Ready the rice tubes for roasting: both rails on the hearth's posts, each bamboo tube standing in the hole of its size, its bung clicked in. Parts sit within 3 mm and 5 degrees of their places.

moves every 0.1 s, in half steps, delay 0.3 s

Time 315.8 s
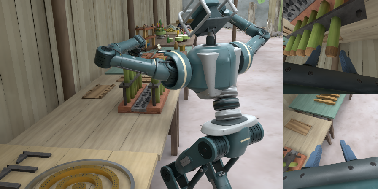C517 R610551765478568570594494535051e679557701 L473585673461569560416499446050e457553574

hold
hold
L506484492
L514464480
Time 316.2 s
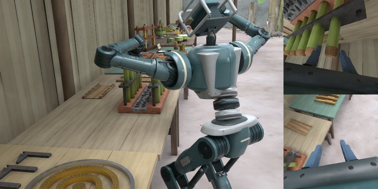C517 R610551765478568570594494535051e679557701 L473585673461569560416499446050e457553574

L523446465
L531436453
L540430439
L546430431e516474470
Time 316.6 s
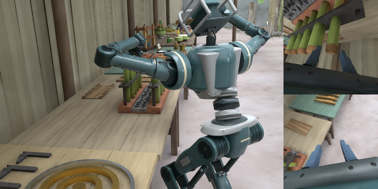C517 R610551766478568570594494535051e679557701 L474582671461569560416499446050e458552573

L548436425e518474466
L550440422
L550446422
L547452427
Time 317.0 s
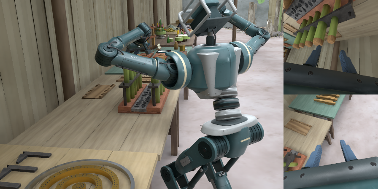C517 R610551766478568570594494535051e679556701 L482568659460569560416500446050e460549568

L541464440
L531474457
L517486477
L506496492
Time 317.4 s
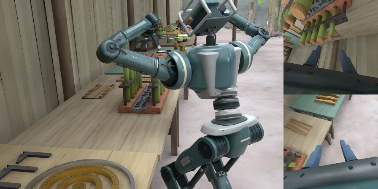C517 R610551765478568570594494535051e679556701 L492556644460569561416500445050e463545562

hold
hold
hold
hold
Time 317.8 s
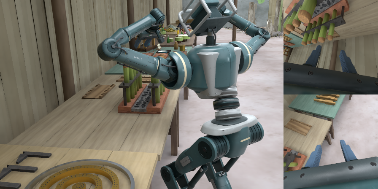C517 R610551765478568570594494535051e679556701 L496552638460569560416500445050e465543560

hold
hold
hold
hold
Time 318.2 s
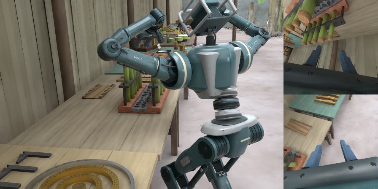C517 R610551765478568570594494535051e679556701 L496553638460569560416500445050e465543560

hold
hold
hold
hold
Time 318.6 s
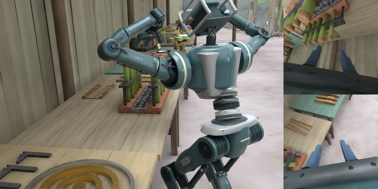C517 R610551765478568570594494535051e679556701 L496553638460569560416500445050e465543560

done
